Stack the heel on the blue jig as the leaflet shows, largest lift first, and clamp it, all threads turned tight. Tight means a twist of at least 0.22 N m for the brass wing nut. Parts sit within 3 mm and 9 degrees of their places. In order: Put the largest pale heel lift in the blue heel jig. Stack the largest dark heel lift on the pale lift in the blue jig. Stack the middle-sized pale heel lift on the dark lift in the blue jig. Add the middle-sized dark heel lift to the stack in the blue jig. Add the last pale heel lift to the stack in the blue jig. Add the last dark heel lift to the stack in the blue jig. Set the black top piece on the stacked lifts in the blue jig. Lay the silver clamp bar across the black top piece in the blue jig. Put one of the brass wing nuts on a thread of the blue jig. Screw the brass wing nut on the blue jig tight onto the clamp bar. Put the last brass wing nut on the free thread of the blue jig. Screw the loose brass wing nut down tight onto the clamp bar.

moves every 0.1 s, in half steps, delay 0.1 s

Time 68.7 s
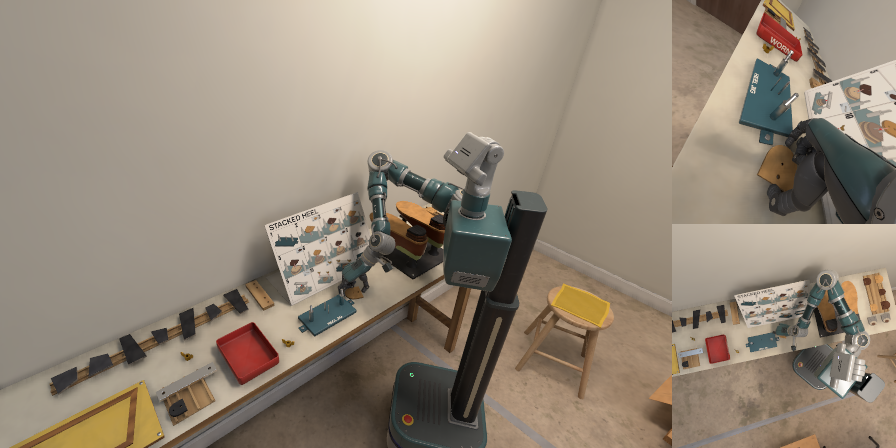C532 R516731500500600500404500473041t515508617i515585618m506544574r490540566l479539560e542639578

Rt500505493i500495493
Rt500501500i500500501
Rt500502503i500497502m500500499r500500499l500500499
Rt500503503m500500497r500500497l500500497
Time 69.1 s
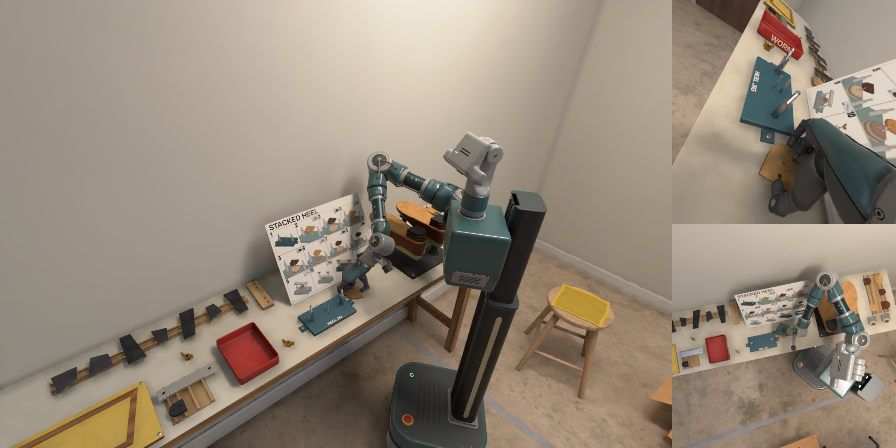C532 R516732500501600501404501473034t515513611i515581612m506544574r490540566l479539560e542640578

Rt501504500i501495499l501500497
Rm500500497r500500497
Rm500500497r500500497l501501497
Rt500504499m500500497
Rm500500497r500500497
Rm500500497l500500498
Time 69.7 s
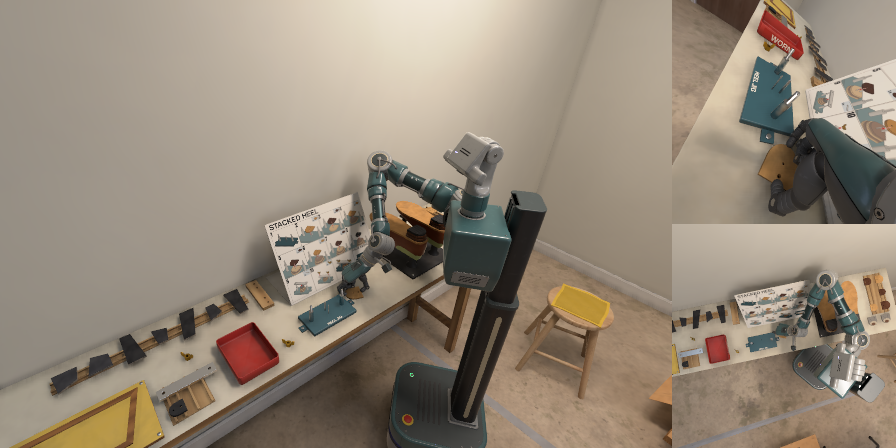C532 R516732500501600501404501473034t515513611i515580612m506544568r490540560l479540554e542640577

R504498497
R504494497m500501498r500501498l500501498
R501490498
R501486498
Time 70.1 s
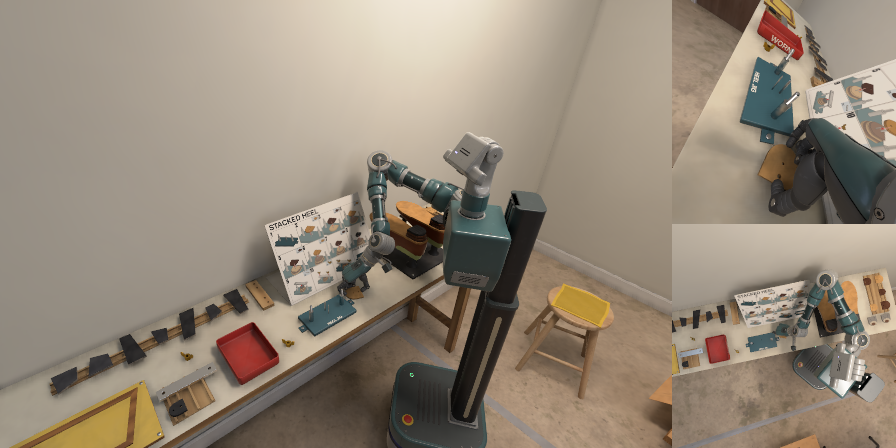C532 R516732500501600501404502473034t515513611i515580612m506544565r490541558l479540553e542639577

R501484498m500500499r499501499
R501482498e505480498
R501480498
R502478496
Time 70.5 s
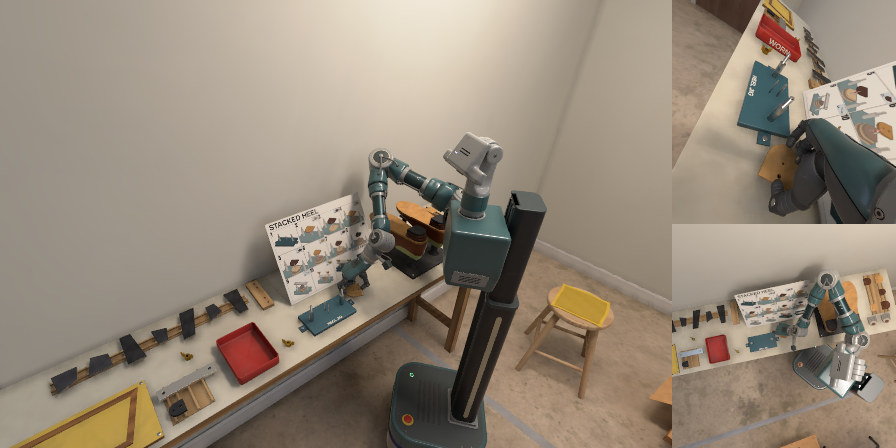C532 R516728501501600501404501473034t515513611i515580612m506544564r490542557l479541552e543637578

R502478496
R501484498
hold
hold
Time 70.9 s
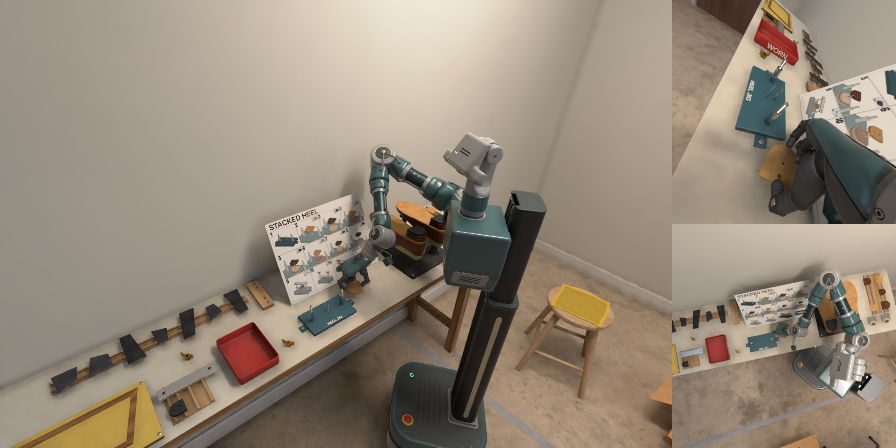C532 R516725500501600501404501473034t515513611i515580612m506544564r490542557l479541552e544633578

hold
R501484498
R501464498
R494430495500496500500e529440505
R485404490500488500500e543418503
